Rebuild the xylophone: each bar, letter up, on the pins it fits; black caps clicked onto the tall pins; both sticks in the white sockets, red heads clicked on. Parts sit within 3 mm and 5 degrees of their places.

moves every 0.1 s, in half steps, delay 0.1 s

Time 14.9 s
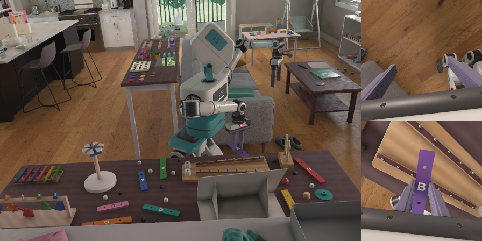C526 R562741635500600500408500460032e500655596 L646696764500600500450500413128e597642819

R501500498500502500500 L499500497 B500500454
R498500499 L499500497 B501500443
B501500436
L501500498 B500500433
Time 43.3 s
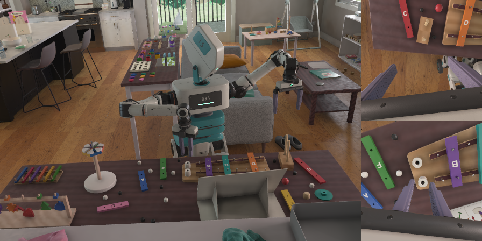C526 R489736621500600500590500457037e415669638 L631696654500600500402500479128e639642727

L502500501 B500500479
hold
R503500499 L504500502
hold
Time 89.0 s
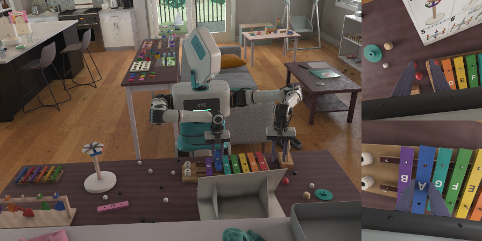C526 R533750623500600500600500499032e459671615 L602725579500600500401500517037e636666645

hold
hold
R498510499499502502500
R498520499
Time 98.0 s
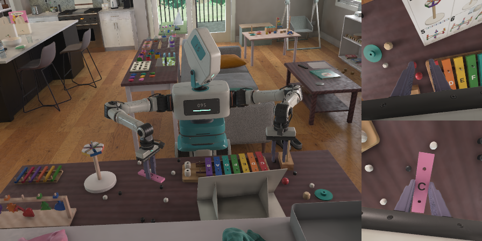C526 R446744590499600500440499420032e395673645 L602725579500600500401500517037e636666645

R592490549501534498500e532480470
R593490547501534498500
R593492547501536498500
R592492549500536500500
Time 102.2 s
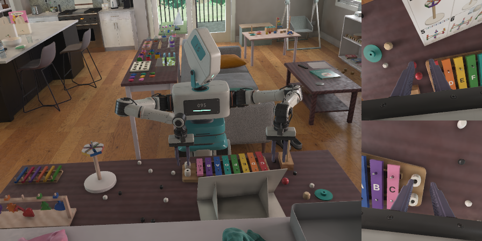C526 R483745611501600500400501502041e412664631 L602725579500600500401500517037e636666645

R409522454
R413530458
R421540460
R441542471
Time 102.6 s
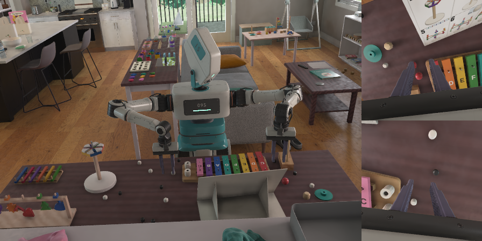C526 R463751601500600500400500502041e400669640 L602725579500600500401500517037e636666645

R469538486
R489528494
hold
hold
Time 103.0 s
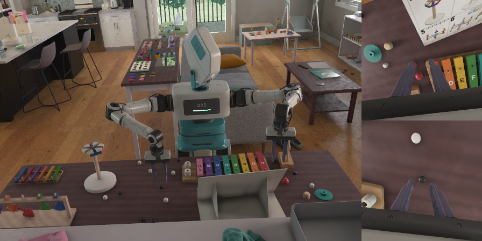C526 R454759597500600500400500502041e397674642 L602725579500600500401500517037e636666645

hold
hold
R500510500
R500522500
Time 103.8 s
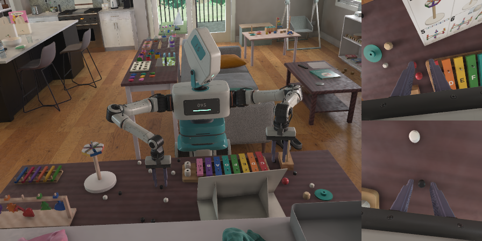C526 R454767596500600500400500502041e398676640 L602725579500600500401500517037e636666645

R500512500
hold
hold
R502500501500500500460
hold
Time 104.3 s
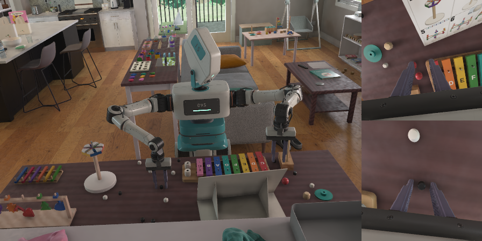C526 R454769596500600500400500502041e398677640 L602725579500600500401500517037e636666645

hold
hold
hold
hold
R500496500
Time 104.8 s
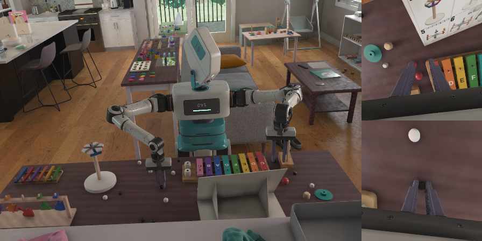C526 R454769596500600500400500502017e398677640 L602725579500600500401500517037e636666645

R500484500
R502466501
R512442502
R529426502
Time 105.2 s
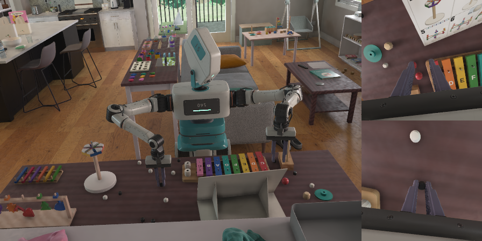C526 R455764597500600500400500502017e397676641 L602725579500600500401500517037e636666645

R554428506
R576440511e542460468
R591458512e557464458
R597472513e563474454
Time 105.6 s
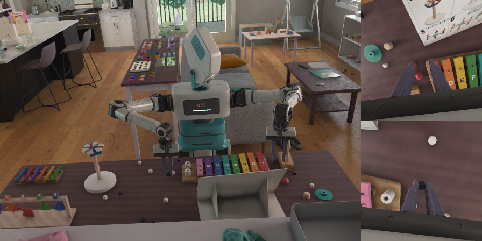C526 R468749598499600500400499502017e403669637 L602725579500600500401500517037e636666645

R600480513e569480455
R602486514e575482458
R602488514
R602488514
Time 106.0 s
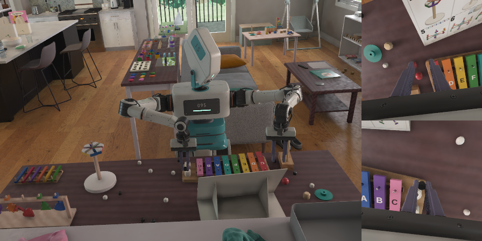C526 R491745602499600500400499502017e419663627 L602725579500600500401500517037e636666645

R602488514
R602490514
R602490514
R602490514
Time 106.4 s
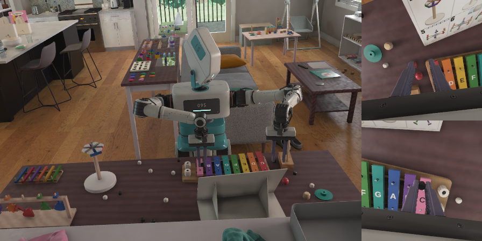C526 R513742605499600500400499503017e439661620 L602725579500600500401500517037e636666645

R602496514
R601504515
R591520512
R577536509
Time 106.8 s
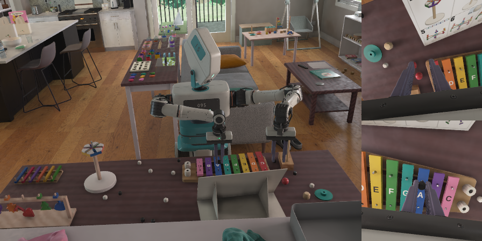C526 R536742608499600500400499502017e460662618 L602725579500600500401500517037e636666645

R547540505
R519534503
R503520499
hold
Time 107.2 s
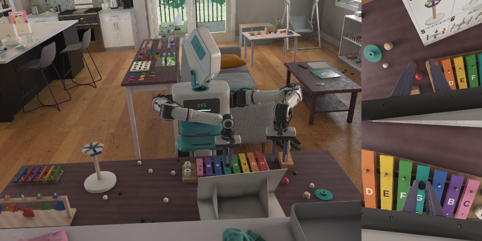C526 R545750609500600500400500503017e472667618 L602725579500600500401500517037e636666645

hold
hold
R500508500
R499518502
R499522502
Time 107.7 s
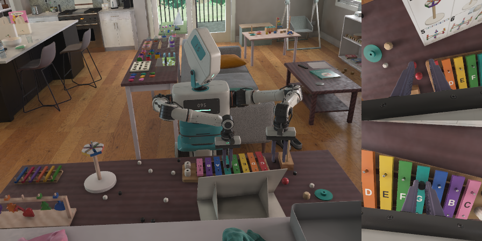C526 R544751609500600500400500502017e472668618 L602725579500600500401500517037e636666645

R502522501
R502522501
R500522500
R500526500
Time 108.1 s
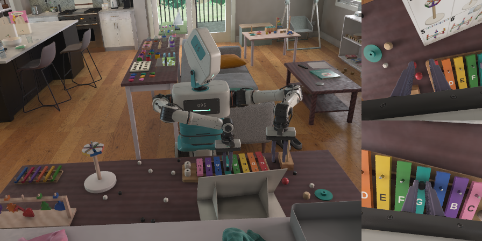C526 R544755609500600500400500502017e472670617 L602725579500600500401500517037e636666645

R500534500
R500536500
hold
hold
R500516500
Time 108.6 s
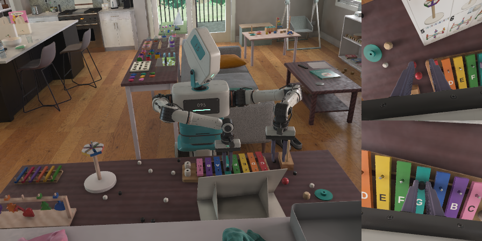C526 R544755609500600500400500503017e472670617 L602724579500600499401500517037e636666645

R500498500
R500494500
hold
hold
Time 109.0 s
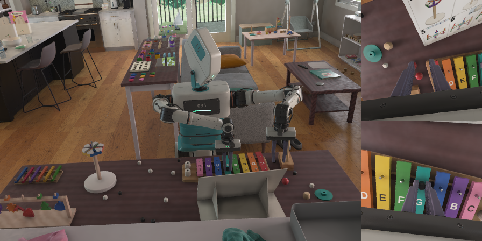C526 R544755609500600500400500502017e472670617 L602725579500600500401500517037e636666645

hold
R500494500500500500512
hold
hold
hold
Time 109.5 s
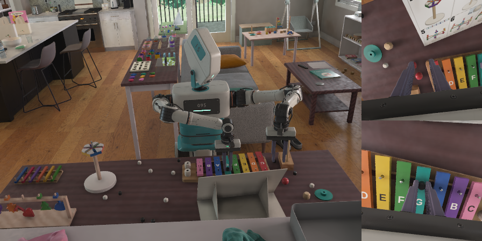C526 R545755609500600500400500502021e472670617 L602725579500600500401500517037e636666645

R499498502
R500484500
R496466498e495478504
R485444490498498499500e481464506
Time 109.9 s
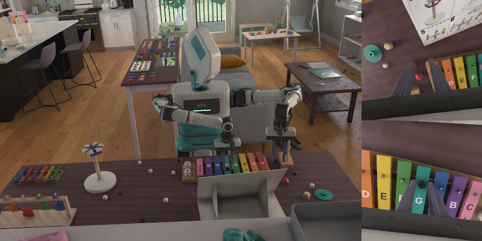C526 R545753609500600500400500502029e472669617 L602725579500600500401500517037e636666645

R471430478496494498512
R446442457496494500500
R425466442497496501500
R415488434497496501500
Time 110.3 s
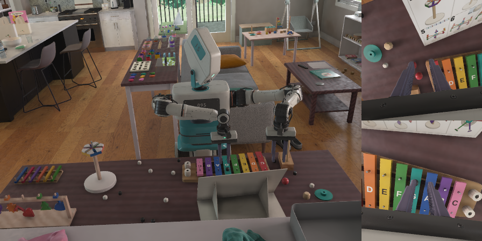C526 R538740604501600497400501499029e464661618 L602725579500600500401500517037e636666645

R415500434497494501500
R415508434497494501500
R413510433497496501500
R413510433497496501500
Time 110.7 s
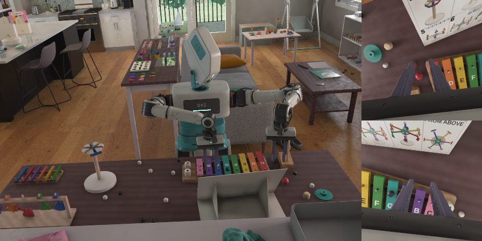C526 R519739589501600495400501495041e448662618 L602725579500600500401500517037e636666645

R415510434497496501500
R415510434496496500500
R413510433496496500500
R415508434497496501500
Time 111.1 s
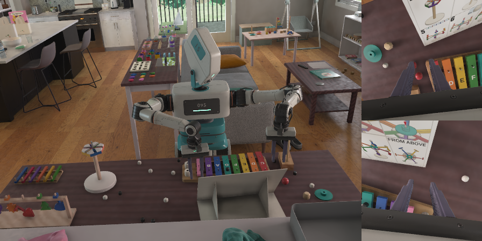C526 R500741574501600493400501492041e435666619 L602725579500600500401500517037e636666645

R415510434497496501500
R415510434496496500500
R415508434496496500500
R415510434496496500500
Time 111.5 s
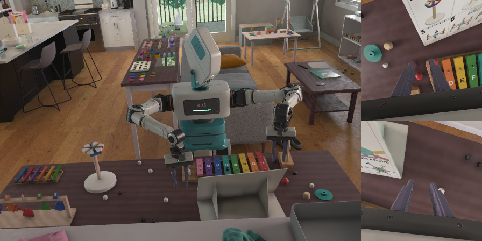C526 R480743560502600491401501489041e428670620 L602725579500600500401500517037e636666645

R415512434496496500500
R415518434496496503500
R420524434496494503500
R429538442495494502500
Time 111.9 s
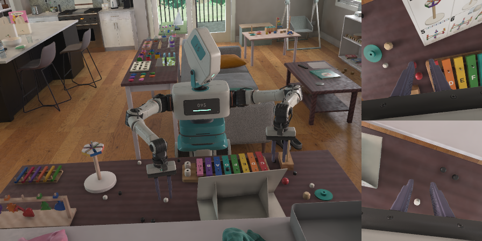C526 R461746545503599490401501486041e427675620 L602725579500600500401500517037e636666645

R440552452495496502500
R462550469496496500500
R487538486
R498520495497498501500
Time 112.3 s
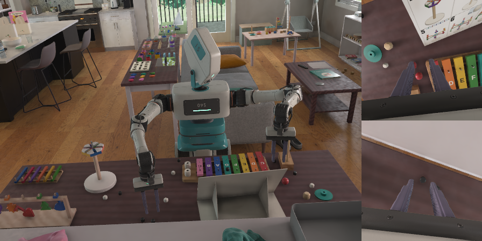C526 R448756535503599487402501482041e432684617 L602725579500600500401500517037e636666645

hold
hold
R500500500
R500502500
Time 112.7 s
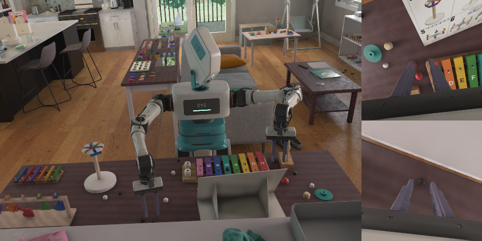C526 R448759534503599486402500481041e433685617 L602725579500600500401500517037e636666645

R500510500
R500522500
R500534500
R500540500
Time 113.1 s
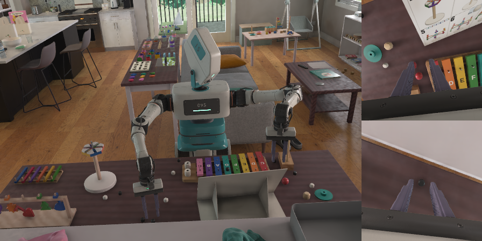C526 R448762534503599486402500481041e433686617 L602725579500600500401500517037e636666645

R500534500
R502524501
R501512498
hold
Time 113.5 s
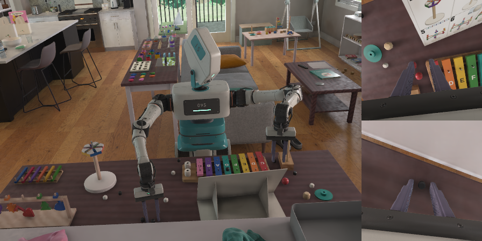C526 R448769534503599486402500481041e433690617 L602725579500600500401500517037e636666645

R500500500
hold
hold
R500500500500500500460
hold
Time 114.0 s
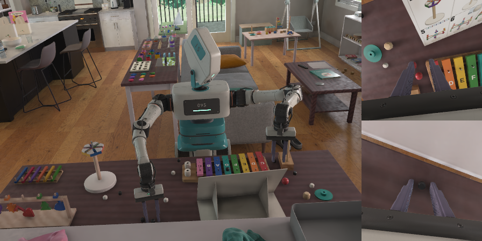C526 R448769534503599486402500481041e434691617 L602725579500600500401500517037e636666645

hold
hold
hold
hold
R500496500
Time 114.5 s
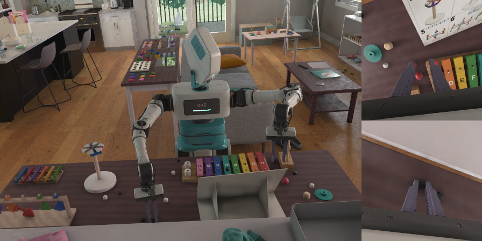C526 R448769534503599486402500481017e434691617 L602725579500600500401500517037e636666645

R500484500
R502466501
R510442510
R521426520
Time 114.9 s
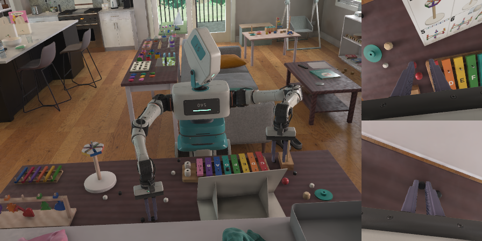C526 R448763534503599486402500481017e433688617 L602725579500600500401500517037e636666645

R539428537e466442516
R557440551
R567458561
R573472566
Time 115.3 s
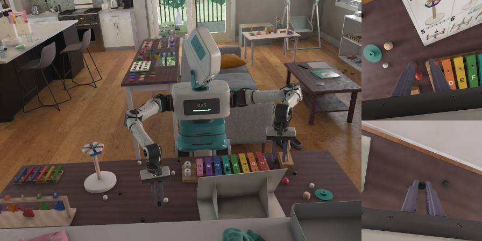C526 R458749543502599486402500481017e425677620 L602725579500600500401500517037e636666645

R577484568
R577490568
R577492568
R579490569
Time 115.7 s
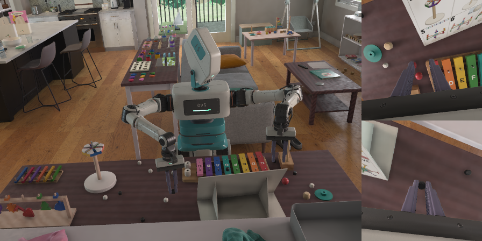C526 R475745559502599486402500481017e422671623 L602725579500600500401500517037e636666645

R579490569
R577490568
R577492568
R577492568
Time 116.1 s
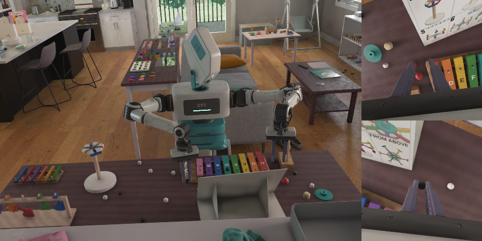C526 R492743574502599486402500481017e426667622 L602725579500600500401500517037e636666645

R577492568
R577490568e548476491
R577490568
R577494568
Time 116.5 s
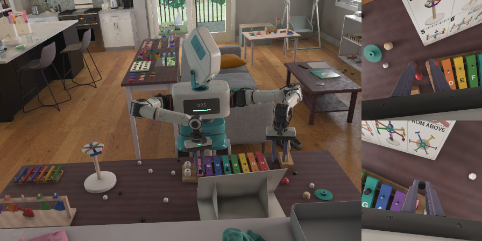C526 R509741589502599486402500481017e435662620 L602724579500600500401500517037e636666645

R577500568
R575508567
R567524561
R555538550
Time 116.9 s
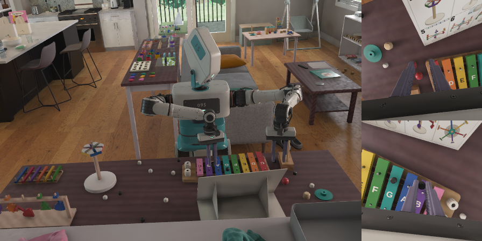C526 R526742605502599486402500481017e449659619 L602725579500600500401500517037e636666645

R533542531
R514534512
R504520502
hold
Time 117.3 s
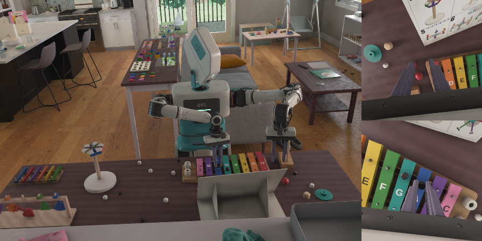C526 R532750610503599486402500481017e458663617 L602725579500600500401500517037e636666645

R500500500
hold
R500500500
R500508500
R500518500
